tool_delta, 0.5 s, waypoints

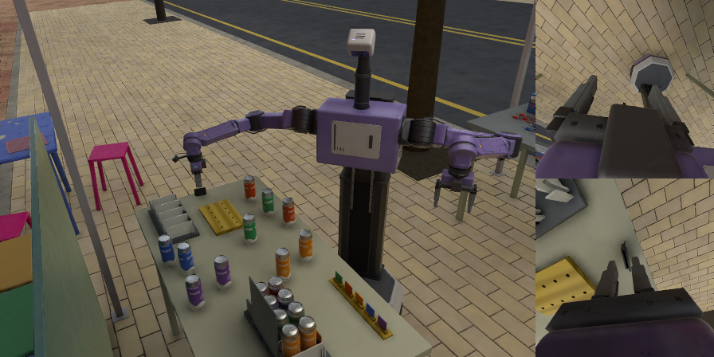R -382 987 1734, 0 100 -1, -21 1 98, 27. L 578 826 1212, 0 100 0, -92 0 40, 94. Base. Camera 1057, -3 49 87, 100 6 0

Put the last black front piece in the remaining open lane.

R500503540499500497500 L501500500 B500500500
